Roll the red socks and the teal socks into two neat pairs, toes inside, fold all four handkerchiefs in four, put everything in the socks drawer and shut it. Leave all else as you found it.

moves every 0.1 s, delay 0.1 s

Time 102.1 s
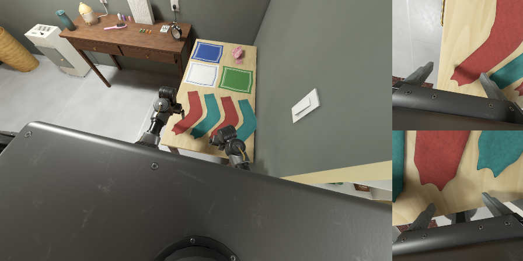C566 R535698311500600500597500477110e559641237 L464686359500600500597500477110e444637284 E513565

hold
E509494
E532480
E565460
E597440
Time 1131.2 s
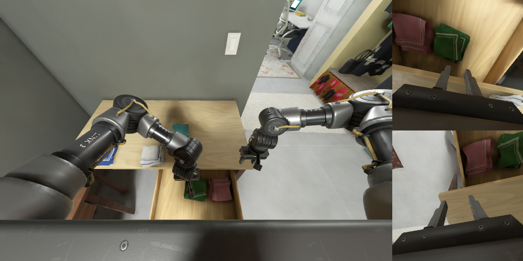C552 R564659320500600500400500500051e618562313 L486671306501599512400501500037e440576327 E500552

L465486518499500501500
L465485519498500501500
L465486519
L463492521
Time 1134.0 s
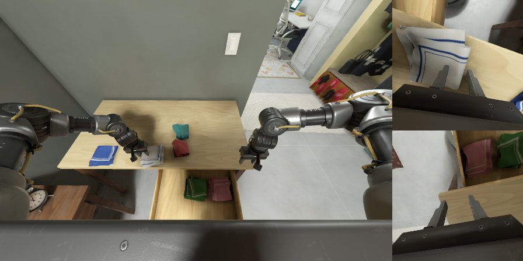C552 R564659320500600500400500500051e618562313 L420681342506599509400506493041e378571310 E500552

L501502499500500500493
L502502500500500499500
L503502500500500499485
L506502500
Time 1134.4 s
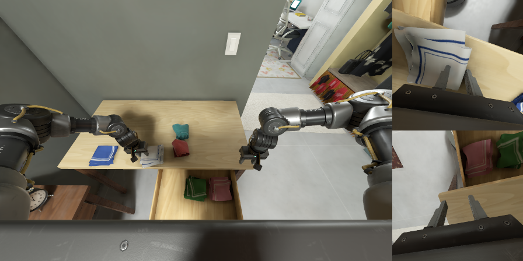C552 R564659320500600500400500500051e618562314 L421681343506599509400506493027e378571310 E500552

L507502500500500499490
L508502500500500499490
L505502500500500500494
L504502500
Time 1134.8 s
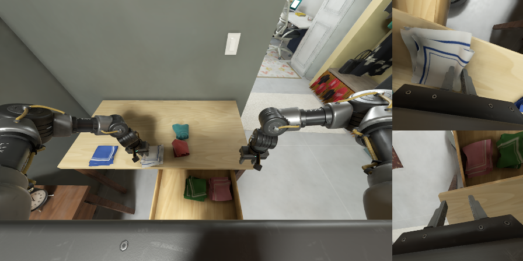C552 R564659320500600500400500500051e618562313 L423681343506599509400507493012e379571311 E500552

L504502500500500500494
L504502500500500500494
L504502500
hold
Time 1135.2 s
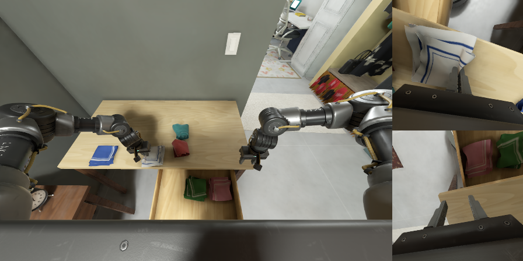C552 R564659320500600500400500500051e618562313 L424681343506599509400507493004e380572312 E500552

hold
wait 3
L500499499
L500495499
L502487500500500500495
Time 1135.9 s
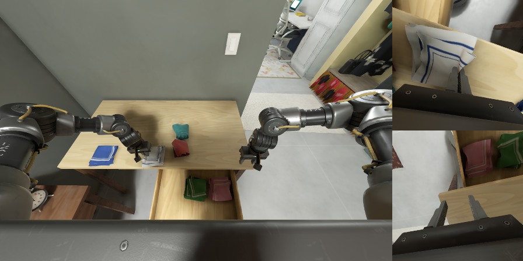C552 R564659320500600500400500500051e618562313 L425680343506599509400507493003e380571311 E500552

L505479500
L506475500
L506474500
L506474500
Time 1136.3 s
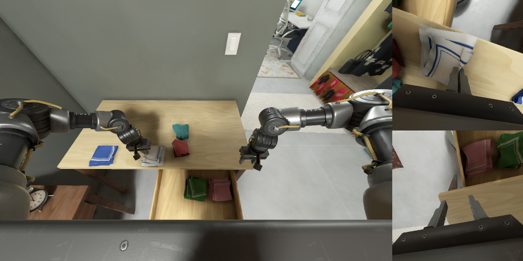C552 R564659320500600500400500500051e618562313 L427672343506599509400507493002e379565312 E500552

L506477500e500482503
L503485500
hold
hold
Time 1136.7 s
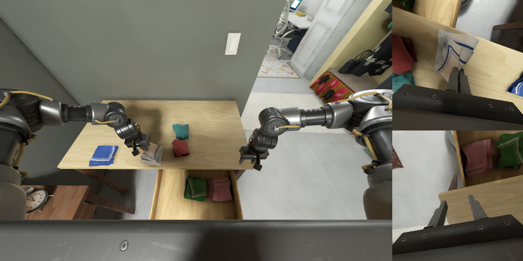C552 R564659320500600500400500500051e618562313 L428664343506599509400507493002e379561313 E500552

hold
hold
L504489499
L507479498
L509473498
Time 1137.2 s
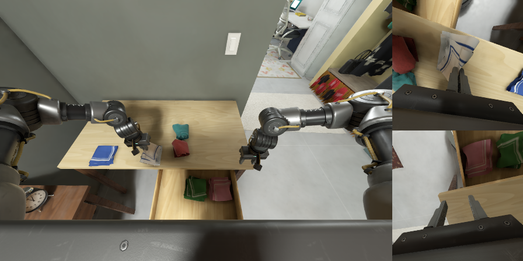C552 R564659320500600500400500500051e618562313 L430660342506599510400507493002e379558313 E500552

L508475497
L508474498
L507476499
L504485499
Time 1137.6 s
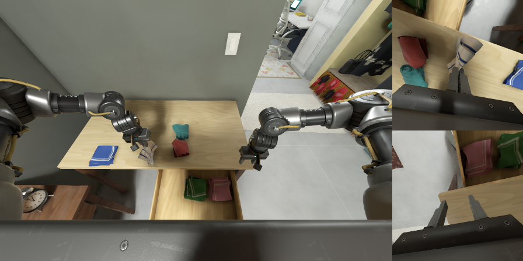C552 R564659320500600500400500500051e618562313 L433650342506599510400507493002e379553313 E500552

L502495499
hold
L500500500
hold
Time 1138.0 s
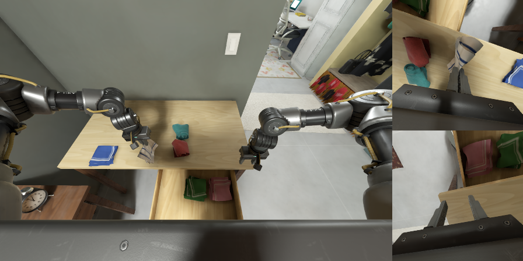C552 R564659320500600500400500500051e618562313 L434648341506599509400507493002e380551314 E500552

hold
hold
hold
L510498490500501501500
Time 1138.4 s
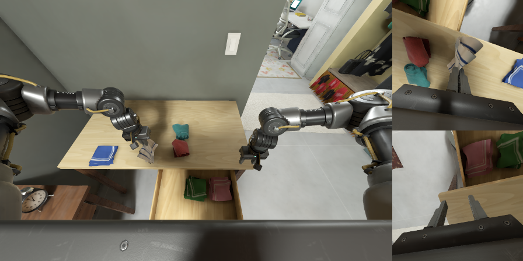C552 R564659320500600500400500500051e618562313 L433648341506599509400507493002e379551314 E500552

L520495479500503503500
L525493474500503504500
L526493474500503504500e527493516
L525494474499503504500e532493517
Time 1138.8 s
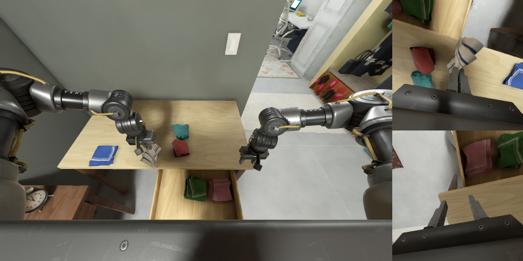C552 R564659320500600500400500500051e618562313 L441646333502600509400503496002e385550317 E500552

L524495475499503504500e535493517
L525500476
L527504479
L528508479
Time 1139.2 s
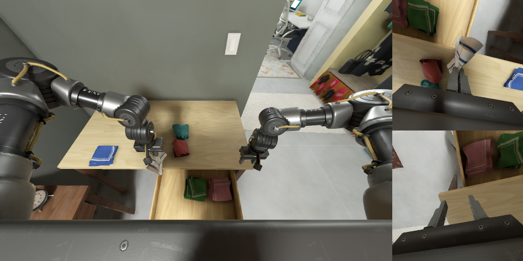C552 R564659320500600500400500500051e618562313 L454645322499600509400499500002e402549325 E500552

L529507480
L529507479500501499500e537505510
L529507479e543498510
L528507480e543499508
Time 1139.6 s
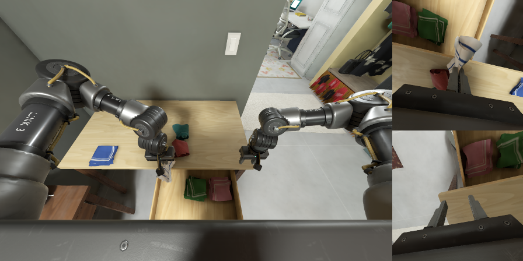C552 R564659320500600500400500500051e618562313 L466648313499600509400499500002e418551329 E500552

L528507480e541505506
L528507480e540508504
L527508481500500499500
L523511487
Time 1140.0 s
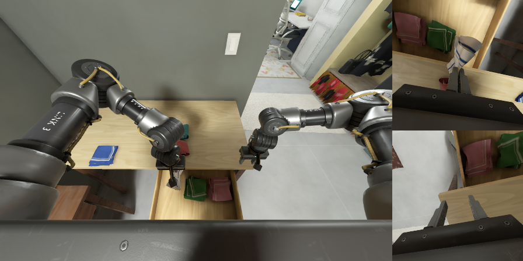C552 R564659320500600500400500500051e618562313 L477651305500600509400500500002e435553331 E500552

L517514494
L514517497
L513518498
L513518497
